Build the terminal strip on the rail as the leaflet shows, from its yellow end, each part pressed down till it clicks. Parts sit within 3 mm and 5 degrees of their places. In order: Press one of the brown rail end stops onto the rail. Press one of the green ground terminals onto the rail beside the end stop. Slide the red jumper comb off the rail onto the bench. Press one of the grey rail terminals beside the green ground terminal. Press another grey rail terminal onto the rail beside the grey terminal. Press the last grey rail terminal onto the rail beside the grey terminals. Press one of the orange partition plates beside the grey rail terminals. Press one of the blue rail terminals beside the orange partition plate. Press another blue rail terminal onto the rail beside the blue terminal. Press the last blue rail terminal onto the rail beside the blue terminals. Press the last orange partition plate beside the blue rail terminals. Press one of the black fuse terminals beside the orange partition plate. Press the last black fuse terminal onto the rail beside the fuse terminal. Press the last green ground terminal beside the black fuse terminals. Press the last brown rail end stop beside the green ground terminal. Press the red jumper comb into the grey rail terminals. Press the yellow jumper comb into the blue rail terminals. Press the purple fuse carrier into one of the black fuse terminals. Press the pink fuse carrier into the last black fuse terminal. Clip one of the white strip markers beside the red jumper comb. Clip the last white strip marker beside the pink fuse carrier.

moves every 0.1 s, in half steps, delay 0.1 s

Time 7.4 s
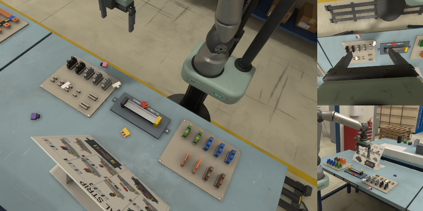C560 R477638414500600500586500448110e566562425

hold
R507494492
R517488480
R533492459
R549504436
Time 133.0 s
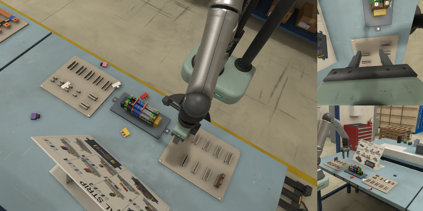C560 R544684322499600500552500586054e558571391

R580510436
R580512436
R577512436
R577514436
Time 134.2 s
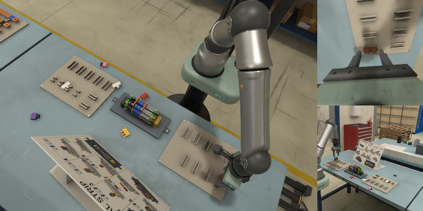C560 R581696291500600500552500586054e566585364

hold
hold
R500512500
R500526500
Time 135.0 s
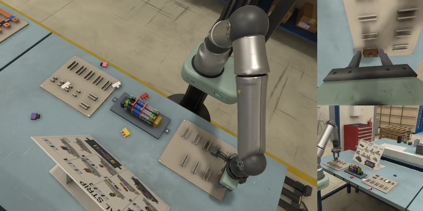C560 R581702291500600500552500586054e566588361

hold
R500500500500500500460
R500500500500500500460
R500500500500500500460
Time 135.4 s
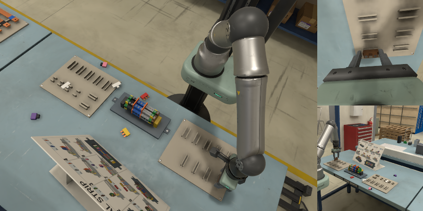C560 R581702291500600500552500586041e566588361

R500500500500500500490
R500500500500500500490
R500500500500500500490
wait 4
R500484500
R500470500
R500466500
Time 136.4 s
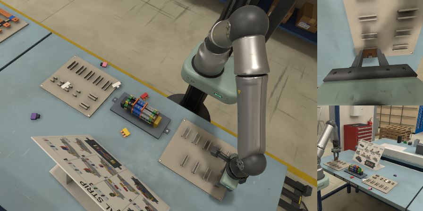C560 R580698291500600500552500586040e566586362

R500470500
R500480500
hold
hold
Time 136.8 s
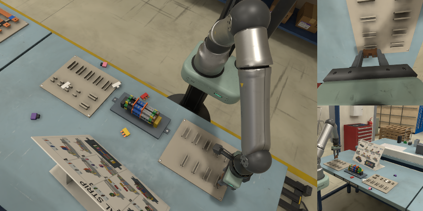C560 R581694291500600500552500586040e566585364

R500500500
hold
B500496500
B500490500
B500482500
B500474500
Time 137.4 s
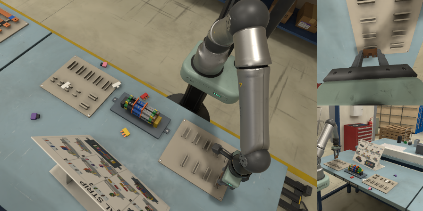C560 R578694292500600500552500586040e563585366

B500467500
B500461499
B500455499
B500450500
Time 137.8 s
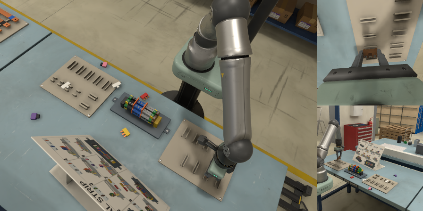C560 R565694300500600500552500585040e548585375

B500445500
B500440500
B500437499
B500434499
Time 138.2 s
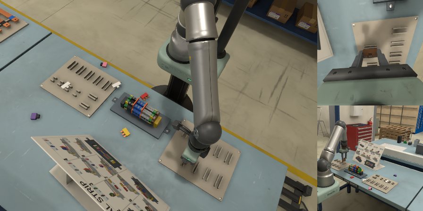C560 R543694313500600500552500585040e526585388

B500431499
B500430500
B501429500
B501430500
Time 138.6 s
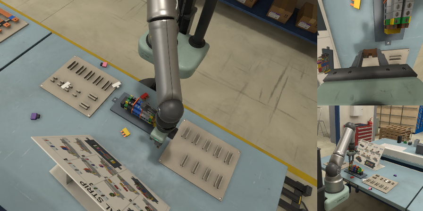C560 R517694329500600500552500585040e499585404

B500430499
B500432499
B500435499
B500437500
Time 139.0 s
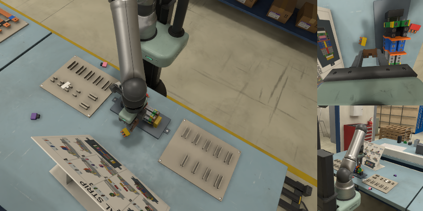C560 R490694345500600500552500585040e473585420

B501441500
B501446500
B500451499
B500457499
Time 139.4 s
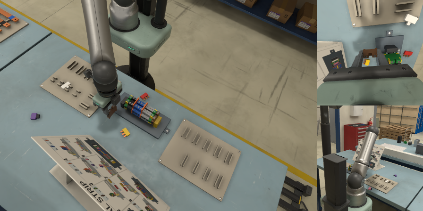C560 R468694358500600500552500585040e452585433

B500463500
B500470500
B500477500
B500484500
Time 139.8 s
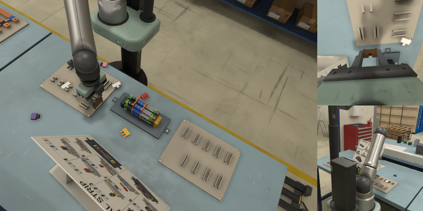C560 R455694366500600500552500585040e440585440

B500491500
hold
hold
hold
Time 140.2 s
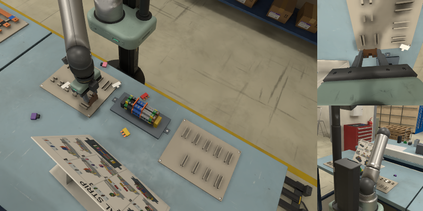C560 R452694368500600500552500585040e438585441

hold
R486484515500498500500
R482468531
R517458522
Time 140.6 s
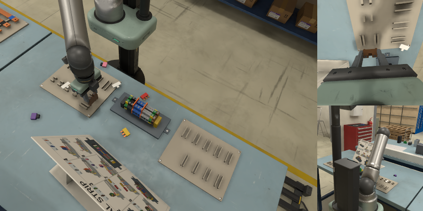C560 R451692370500600500552500586040e438582445

R564458505
R590460497
R593464497
R594474498
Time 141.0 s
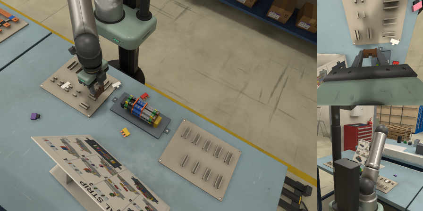C560 R464683371499600500552500586040e445579447

R594482498
R580500498
R558520497
R531536499
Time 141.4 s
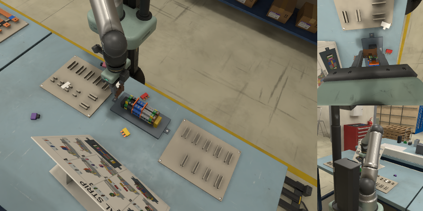C560 R483681371499600500552500586040e452581443

R511540502
R500528500
hold
hold
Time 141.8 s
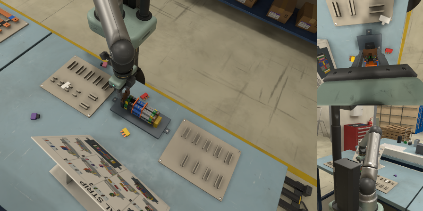C560 R485688371500600500552500586040e453583441

hold
hold
R508510495
R514520492499500497500
R511530493
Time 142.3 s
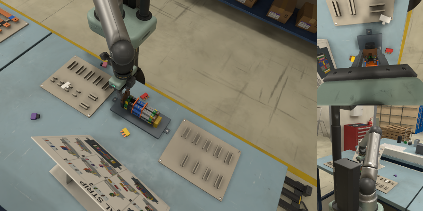C560 R486689370500600500552500586040e453584439

R505530496
R503528499
R502526501
R501522498
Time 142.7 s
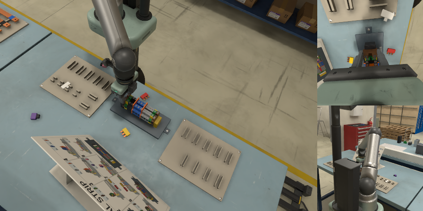C560 R487695369501600500552500586040e454587437

R501520498
R501520498
R501518498
R501508498
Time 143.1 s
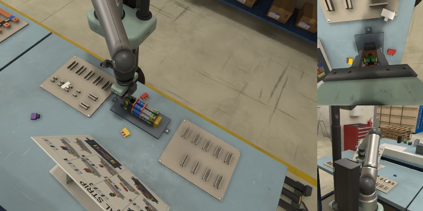C560 R487696369501600500552500586040e454587436

R501498498
R501496498
hold
hold
R500500500
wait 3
R500500500500500500512
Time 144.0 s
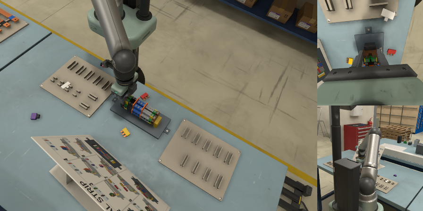C560 R487696369501600500552500586040e454587437

hold
hold
hold
R500492500
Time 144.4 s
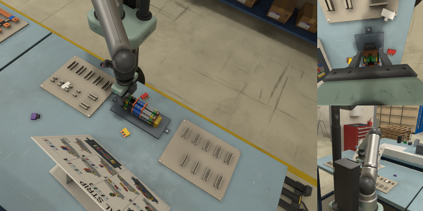C560 R487696369501600500552500586052e454587437

R503472499
R509456505500502500495
R522460522500506500500
R538480541499512502500
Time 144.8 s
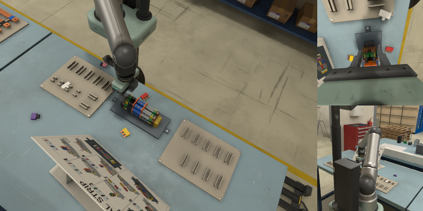C560 R490689371501600500553500585047e455583441

R555506556499520502500
R563532563502526501500
R554558558502528501500
R540570542500524500500
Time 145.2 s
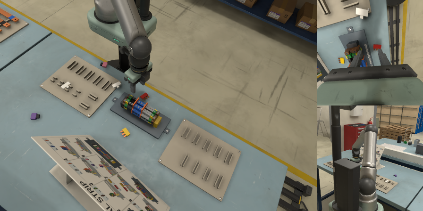C560 R502695384500600500568500573047e463581444

R522568522
R507554509
R501528503
hold
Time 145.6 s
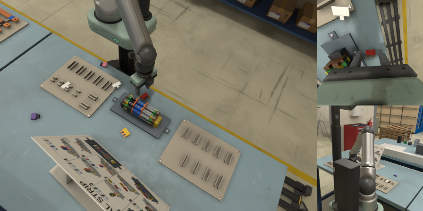C560 R505706387500600500572500570047e466585439

hold
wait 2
R501514498500504500500
R501528498500506500500
R500530500
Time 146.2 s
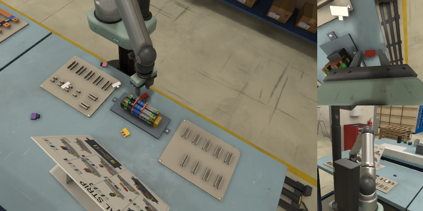C560 R505708387500600500573500569047e467586438

R499524502
R500516500
R500510500
R500504500
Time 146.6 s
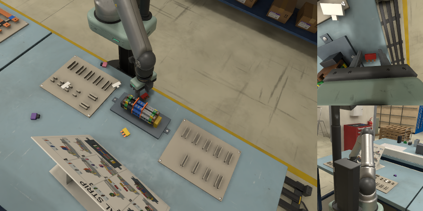C560 R505713387500600500573500568047e468588436

R500504500
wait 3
R500500500
R500498500
hold
R500498500500500500460
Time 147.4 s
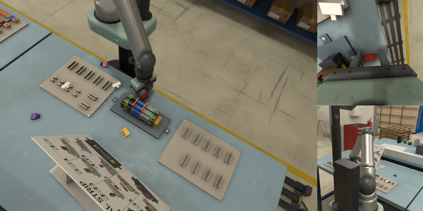C560 R505713387500600500573500568047e468588436

R500500500500500500460
R500500500500500500464
hold
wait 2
R500480500
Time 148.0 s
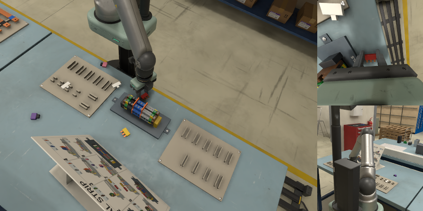C560 R505713387500600500573500568034e468588436

R500458500497498501500
R501450494492494505500
R502452485488486509500
R501460479483470520500
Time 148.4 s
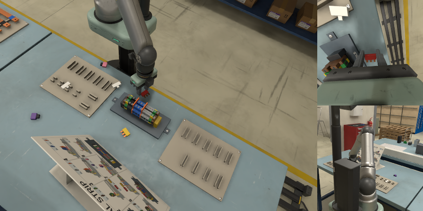C560 R505704386498600496571505571034e468583442

R499468478481458533500
R501472475481454540500
R500470472481452544500
R501468470481452547500
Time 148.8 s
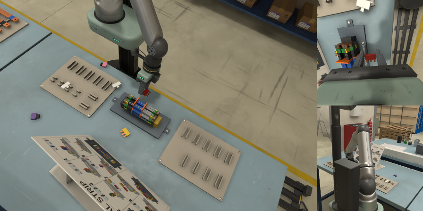C560 R505697381477595479541529586034e478581447

R502468469483452548500
R503470467484454551500
R506470466484456551500
R508470467485458554500
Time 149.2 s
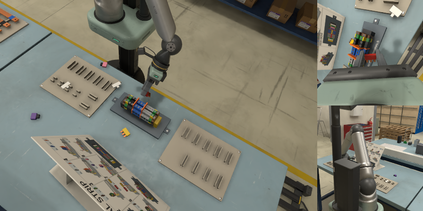C560 R505690374456579456495546589034e488583450

R505470468485462556500
R507472469486464559500
R509472468486466559500
R509472468488468560500
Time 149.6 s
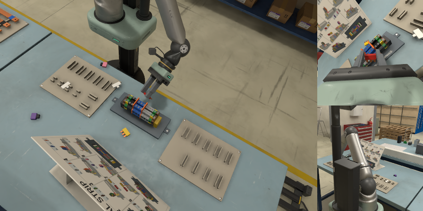C560 R507683366444551435451542576034e499588450

R509474468487470562500
R510476471487474562500
R512480472488476560500
R513488470488482548500
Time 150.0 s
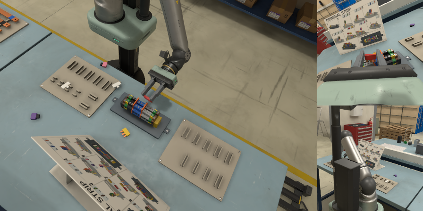C560 R509678360443518420421517559034e508596449

R513498470490488536500
R511516477494492522500
R506530485498496511500
R502524492
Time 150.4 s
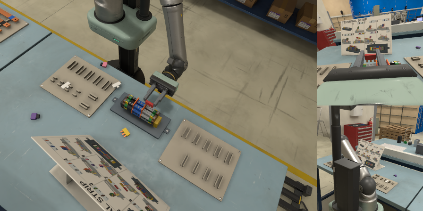C560 R511679354448500415415501552034e514605446

hold
hold
hold
hold
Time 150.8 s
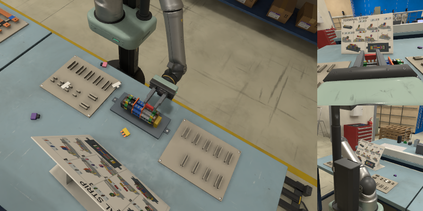C560 R512681353448500414414500552034e514606446

R499508502
R499516502501500498500
R500518500
R500514500
R500508500
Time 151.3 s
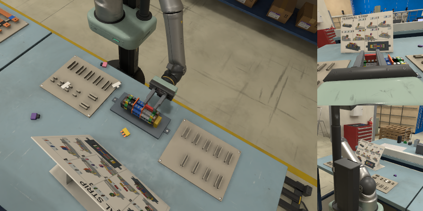C560 R511684354448501414414500552034e515608445

hold
R500500500
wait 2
R499504502
R496510502
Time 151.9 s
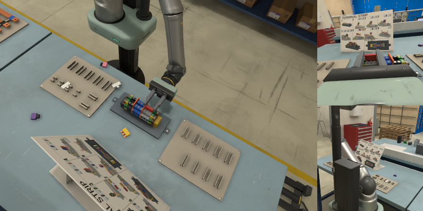C560 R511685354448501414414500552034e515608445

R497512501
R500514500
R500518500
R500522500
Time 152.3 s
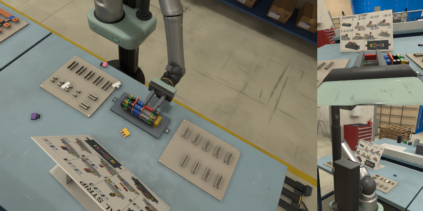C560 R511686354448499414414501552034e516610444

hold
hold
R500510500
R500500500
